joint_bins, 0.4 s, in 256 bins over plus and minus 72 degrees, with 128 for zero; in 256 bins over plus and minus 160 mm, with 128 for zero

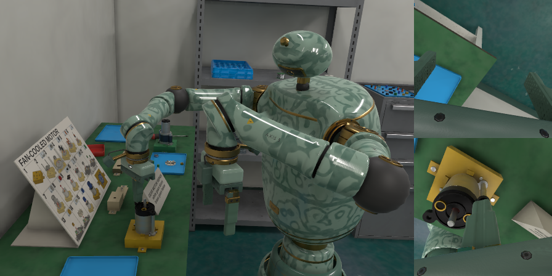R joints 103 19 -96 77 -120 102 3, 579 -86 124, 0 0 -100, 39 -92 0, 0. L joints 117 58 -86 108 148 -129 98, 478 287 270, 0 0 -100, 0 100 0, 110. Torso joints 232. Base. Camera 750 907 672, -34 -88 -33, -94 34 5

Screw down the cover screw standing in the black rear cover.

120 128 140 127 114 138 206 0 128 128 128 128 128 128 128 255 129 128 128 128
